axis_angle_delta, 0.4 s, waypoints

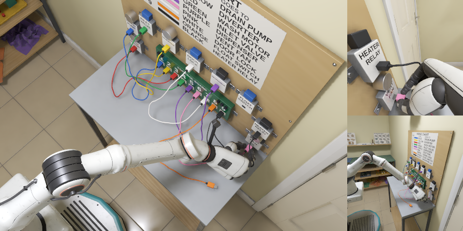R 826 -372 71, 70 0 -71, -4 -100 -3, 3, tips 21 48 177, 23 82 179, 9 64 89, -14 61 79, -31 60 72. Base. Camera 362 -459 1368, 27 27 -92, 69 -72 -1

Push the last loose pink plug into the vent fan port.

position: 0.2 0.0 0.0; rotation: -0.98 0.05 0.21 0.1; gripper: 0.0; thumb: 0.2 1.7 -0.5; index: 0.3 -1.7 -0.6; middle: 0.0 -0.1 0.0; ring: 0.0 0.0 0.0; little: 0.1 -0.1 0.1
base: 0.0 0.0 0.0
